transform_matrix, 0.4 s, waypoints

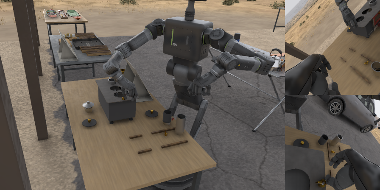R 501 -77 205, 0 0 -100, -50 87 0, 27, tips 18 29 123, 23 71 126, 6 71 125, -10 41 66, -21 39 59. L 448 340 341, 0 -1 -100, -70 71 0, 24, tips 17 -20 107, 16 -73 108, 6 -43 75, -10 -40 66, -22 -39 60. Base. Camera 1483 756 883, -72 -53 -45, -61 79 4
right matrix: -0.867 -0.498 0.000 0.501 -0.498 0.867 0.000 -0.077 0.000 0.000 -1.000 0.205; gripper: 0.027; thumb: 0.018 0.029 0.123; index: 0.023 0.071 0.126; middle: 0.006 0.071 0.125; ring: -0.010 0.041 0.066; little: -0.021 0.039 0.059
left matrix: -0.710 -0.705 0.000 0.448 -0.705 0.710 -0.007 0.340 0.005 -0.004 -1.000 0.341; gripper: 0.024; thumb: 0.017 -0.020 0.107; index: 0.016 -0.073 0.108; middle: 0.006 -0.043 0.075; ring: -0.010 -0.040 0.066; little: -0.022 -0.039 0.060
base: 0.000 0.000 0.000

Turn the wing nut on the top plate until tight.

right matrix: -0.866 -0.500 0.002 0.510 -0.500 0.866 0.001 -0.094 -0.003 0.000 -1.000 0.204; gripper: 0.035; thumb: 0.011 0.021 0.124; little: -0.021 0.039 0.060
left matrix: -0.710 -0.704 -0.001 0.449 -0.704 0.710 -0.007 0.340 0.005 -0.004 -1.000 0.341; thumb: 0.016 -0.020 0.107; index: 0.016 -0.074 0.107; little: -0.021 -0.039 0.059
